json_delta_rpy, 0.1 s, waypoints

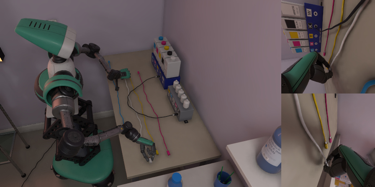R 431 -515 26, 0 -75 -66, 100 -1 0, 2, tips 15 33 124, 16 58 125, 7 43 71, -10 40 63, -21 40 56. L 427 214 26, 0 72 -69, -100 0 0, 2, tips 14 -34 124, 16 -58 126, 7 -44 70, -10 -41 62, -21 -39 56. Base. Camera 237 -1101 1138, 17 69 -70, 97 -24 -1

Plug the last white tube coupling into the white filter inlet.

{"right": {"position": {"x": 14.5, "y": 17.0, "z": 40.0}, "rotation": {"roll": 0.0, "pitch": 0.0, "yaw": 0.5}, "grip": 0.00, "thumb": {"thumb_x": 1.0, "thumb_y": 6.9, "thumb_z": -2.0}, "index": {"index_x": 1.0, "index_y": -7.0, "index_z": -2.0}, "middle": {"middle_x": -0.1, "middle_y": 0.1, "middle_z": -4.0}, "ring": {"ring_x": 0.0, "ring_y": 0.0, "ring_z": -2.7}, "little": {"little_x": 0.5, "little_y": 0.0, "little_z": -2.0}}, "left": {"position": {"x": 24.2, "y": 14.6, "z": 40.0}, "rotation": {"roll": 0.2, "pitch": 0.4, "yaw": -6.1}, "grip": 0.00, "thumb": {"thumb_x": 2.0, "thumb_y": -9.3, "thumb_z": -2.4}, "index": {"index_x": 2.0, "index_y": 11.3, "index_z": -4.0}, "middle": {"middle_x": 0.0, "middle_y": 0.0, "middle_z": -4.0}, "ring": {"ring_x": 0.0, "ring_y": 0.0, "ring_z": -2.9}, "little": {"little_x": 0.0, "little_y": 0.0, "little_z": -1.9}}, "base": {"forward": 0.4, "left": -0.7, "turn_left": 0.0}}
